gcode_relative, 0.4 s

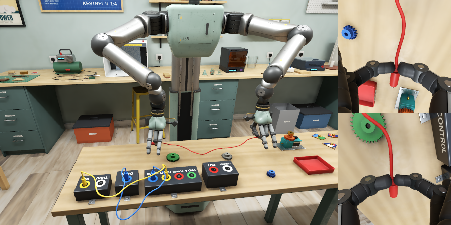R 490 -237 99, 15 -2 -99, 94 -30 15, 1, tips 0 -13 129, 23 91 138, 0 6 130, -23 83 143. L 517 257 115, 13 2 -99, -99 -8 -13, 2, tips 0 13 129, 23 -87 141, 0 -7 131, -23 -83 142. Base. Camera 1265 -269 631, -90 10 -43, 11 99 0

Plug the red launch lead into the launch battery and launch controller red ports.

T1 G91 G1 X13.4 Y4.5 Z53.0 A12.8 B-9.3 C-3.4 S0.0
T1 M100 (thumb) 0.0 2.6 -1.0
T1 M100 (index) 0.0 -4.0 3.2
T1 M100 (middle) 0.0 -3.3 -2.0
T1 M100 (ring) 0.0 -3.0 0.8
T2 G91 G1 X21.3 Y-23.9 Z61.8 A-13.1 B-4.6 C5.4 S0.0
T2 M100 (thumb) 0.0 -0.7 -0.6
T2 M100 (index) 0.0 1.1 -0.3
T2 M100 (middle) 0.0 0.8 0.0
T2 M100 (ring) 0.0 2.0 1.2
